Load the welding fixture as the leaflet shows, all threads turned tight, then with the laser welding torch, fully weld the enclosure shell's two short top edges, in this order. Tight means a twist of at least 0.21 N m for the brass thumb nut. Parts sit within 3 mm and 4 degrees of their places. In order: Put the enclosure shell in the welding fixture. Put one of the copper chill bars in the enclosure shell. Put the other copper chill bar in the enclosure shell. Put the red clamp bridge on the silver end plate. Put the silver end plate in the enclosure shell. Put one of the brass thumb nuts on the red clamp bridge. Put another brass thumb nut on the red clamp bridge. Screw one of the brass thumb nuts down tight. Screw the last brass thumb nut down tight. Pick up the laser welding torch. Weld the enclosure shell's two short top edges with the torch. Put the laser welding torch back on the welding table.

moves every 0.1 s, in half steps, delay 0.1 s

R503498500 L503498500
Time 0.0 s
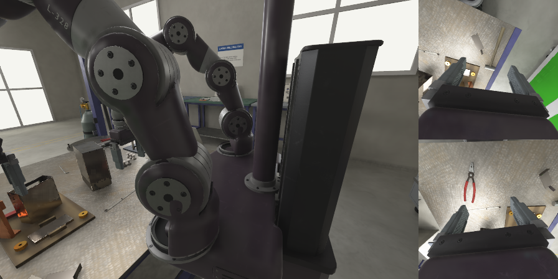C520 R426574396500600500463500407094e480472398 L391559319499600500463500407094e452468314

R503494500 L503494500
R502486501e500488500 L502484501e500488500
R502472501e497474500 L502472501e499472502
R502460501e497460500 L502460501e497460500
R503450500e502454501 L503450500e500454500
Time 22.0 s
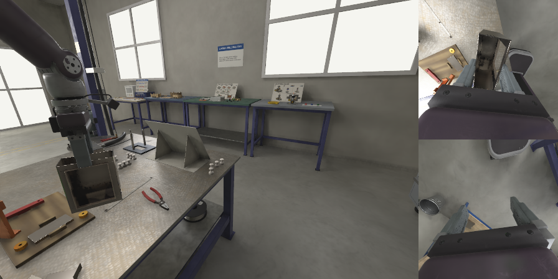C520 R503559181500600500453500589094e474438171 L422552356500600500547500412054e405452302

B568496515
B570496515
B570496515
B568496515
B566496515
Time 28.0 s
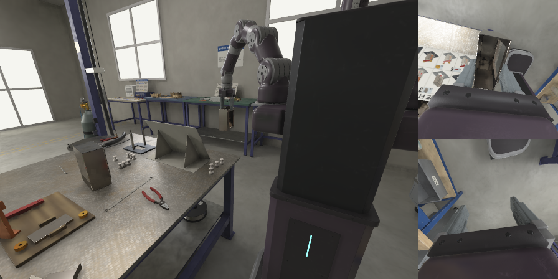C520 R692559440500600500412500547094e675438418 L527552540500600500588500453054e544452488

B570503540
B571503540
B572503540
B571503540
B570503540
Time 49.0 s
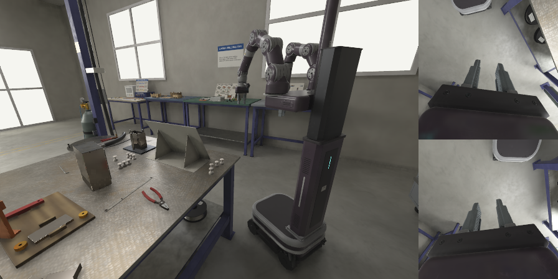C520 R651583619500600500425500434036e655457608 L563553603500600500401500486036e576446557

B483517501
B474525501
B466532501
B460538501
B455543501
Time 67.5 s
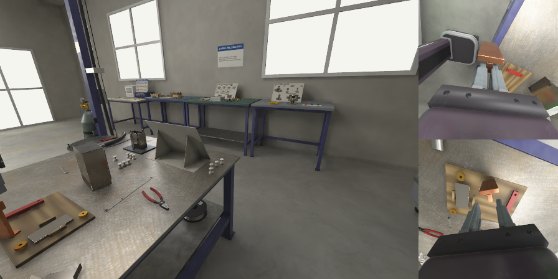C520 R320587371500600500400500507036e327477326 L241555355501600500529500596012e243437320

hold
hold
hold
hold
L503492497
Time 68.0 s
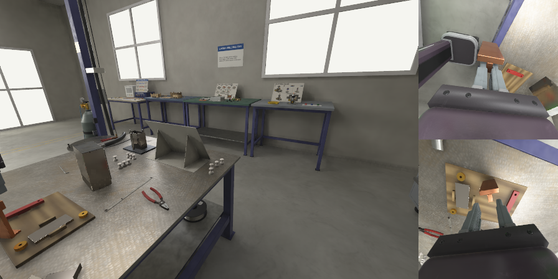C520 R320587371500600500400500507036e327477326 L241556355501600500529500596012e243437320

R503496497 L505492497
hold
hold
hold
R500502497
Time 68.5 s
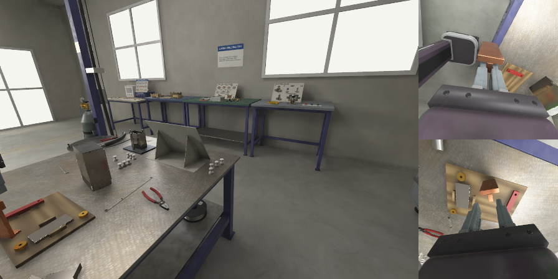C520 R321587371500600500400500507036e327476326 L241555355501600500529500596012e243437320

R497508497
R496516499
R496524499
R497534500
R498538499
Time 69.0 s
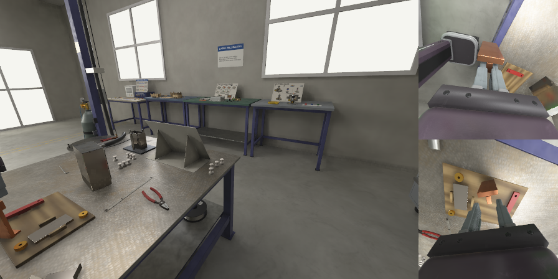C520 R320593372500600499400500507036e326481327 L241555355501600500529500596012e243437320

R500536497
R500530497
R500520497
R501512498
R503504497
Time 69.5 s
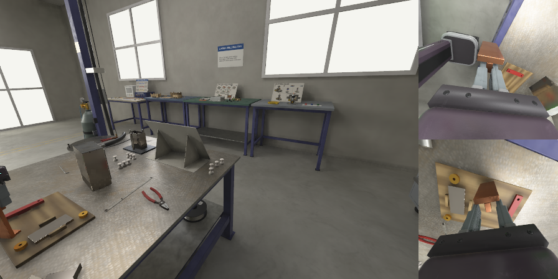C520 R319600372500600500400500507036e326488329 L241555355501600500529500596012e243437320

hold
hold
hold
R500498497503500500464
hold
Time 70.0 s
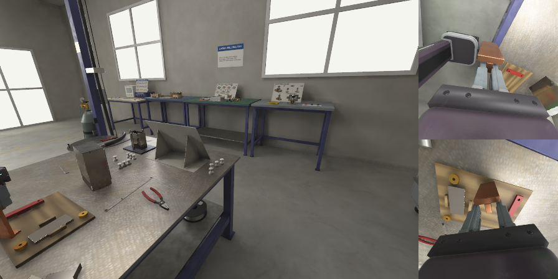C520 R319600372500600500400500507019e326488329 L241555355501600500529500596012e243437320

R501498498500500500500
R503498497
hold
hold
R503488497
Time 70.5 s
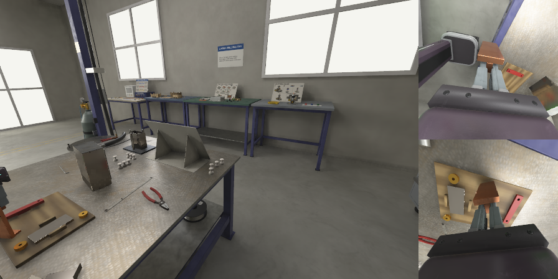C520 R319600372500600501400500507012e326488329 L241555355501600500529500596012e243437320

R503474497
R503448500500494500500 L500492497
R504430498500484500500
R511414499500468500500
R518414497500452500500
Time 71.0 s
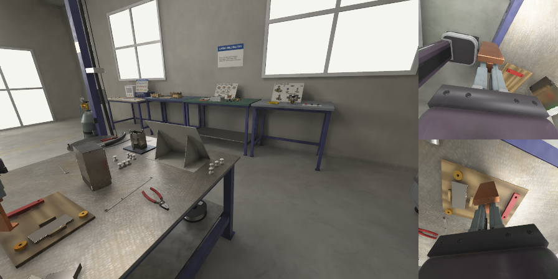C520 R320588372500600500400500496012e327477326 L241555355501600500529500596012e243437320

R521420500500440500500
R524428500499432502500
R526430501499428502500
R524430500500426500500
R525430498500428500500
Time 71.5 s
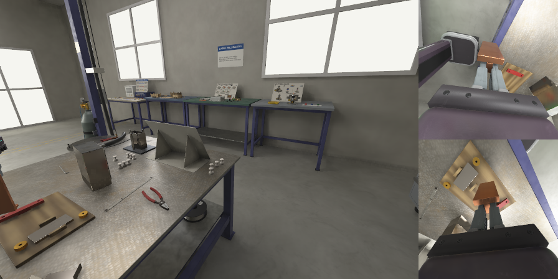C520 R326571372500600500420500440012e331464322 L241555355501600500529500596012e243437320

R524428500500428500500
R523434498500432500500
R521440500500440500500
R517454499500456500500
R513466498500470500500
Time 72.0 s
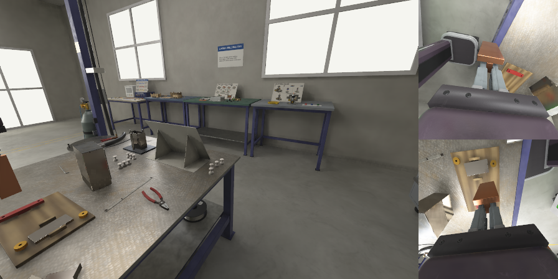C520 R331556373499600500464500407012e334456317 L241555355501600500529500596012e243437320

R507482495500484500500
hold
hold
hold
B499498501
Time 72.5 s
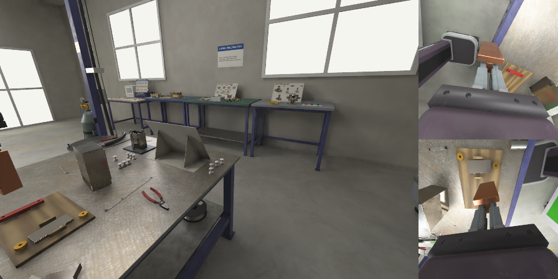C520 R332555373499600500471500404012e335455317 L241555355501600500529500596012e243437320

R501492496500500497500 B496493503
B492485506
B487476509
B482467511
B478460514
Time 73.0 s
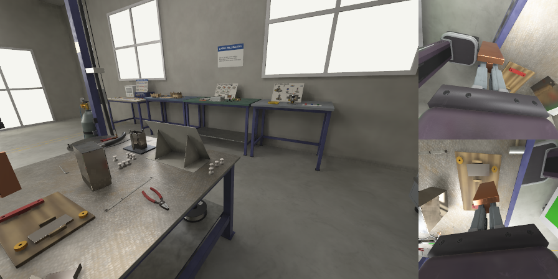C520 R336555366500600500473500404012e340454310 L246556347501600500527500596012e249437311

B475454517
B472448519
B470444521
B468440522
B466437523
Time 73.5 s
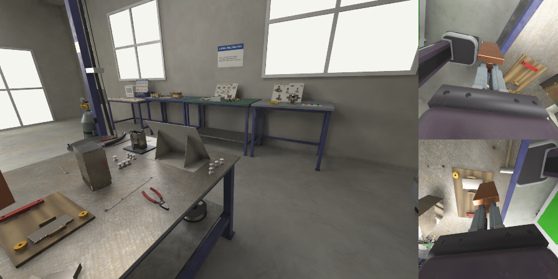C520 R350555348500600500480500402012e358455292 L262556322501600500520500598012e267437287

B465435524
B466436524
B467437523
B468439522
B469442521
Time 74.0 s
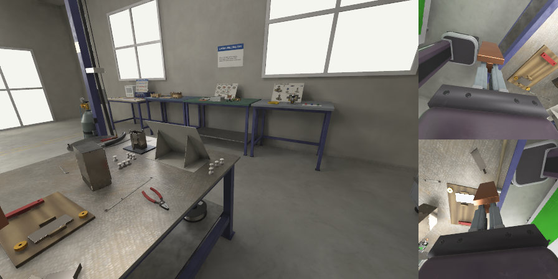C520 R369555327500600500488500401012e381455273 L283555294501600500512500599012e291437259

B471447520
B474452518
B478459515
B482466512
B486474510
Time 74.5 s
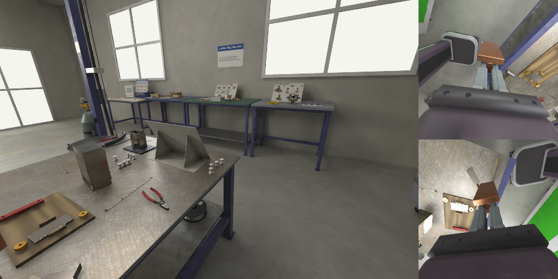C520 R384555313500600500494500400012e399455260 L300555274501600500506500600012e309437241

B490482507
B494491503
B498496502
B501495503
B503490506
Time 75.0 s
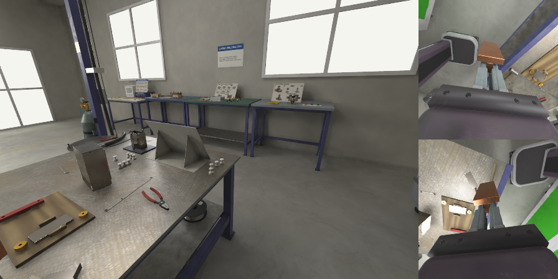C520 R387555310500600500496500400012e403455257 L303556270501600500504500600012e314437237

B504484508
B505479511
B506473514
B507468517
B508464520
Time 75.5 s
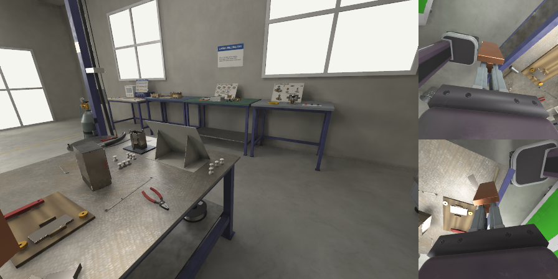C520 R393555313500600500500500400012e412455261 L312555270501600500500500600012e324437236

B509459522
B510454524
B512450527
B513446529
B514442531
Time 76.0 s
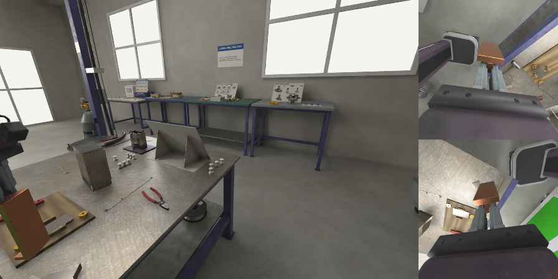C520 R406555319500600500509500400012e429455269 L328555269501600500491500600012e343437237

B514439533
B515436535
B516433536
B517431537
B517429538
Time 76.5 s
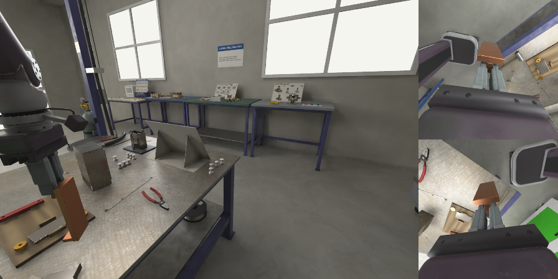C520 R422555330500600500522500402012e451455283 L351555270501600501478500598012e370437240

B518427540
B518426540
B519425541
B519424541
B519423541
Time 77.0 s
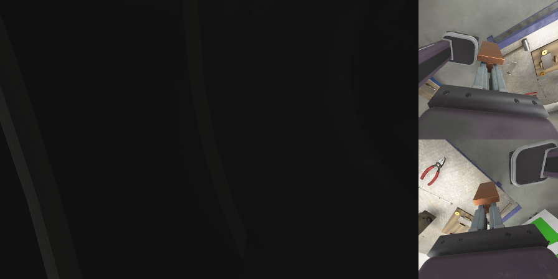C520 R438555344500600500536500407012e474455302 L377555275501600501464500593012e401437248

B518424541
B518425541
B518426540
B518427539
B517429538
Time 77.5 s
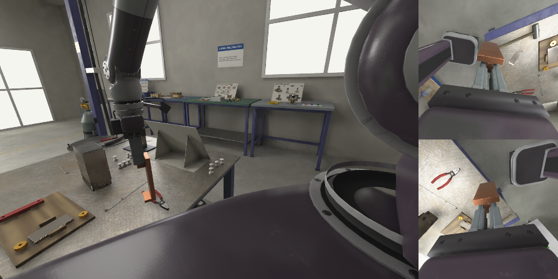C520 R453555361500600500549500413012e495455325 L403555284501600501451500587012e430437261

B516431537
B516433536
B516436534
B515440533
B513443531
